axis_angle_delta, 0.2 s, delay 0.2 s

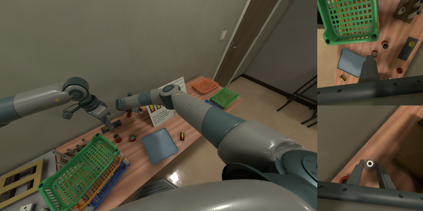R 739 3 65, 45 -36 -82, -62 -78 0, 39. L 474 158 270, -9 -14 -99, 71 69 -16, 0. Base. Camera 133 -17 776, 64 -17 -75, -25 -97 0

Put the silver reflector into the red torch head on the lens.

right position: 1.0 -0.9 -2.4
left rotation: 0.93 -0.29 -0.22 0.1
base: 0.0 0.0 0.0
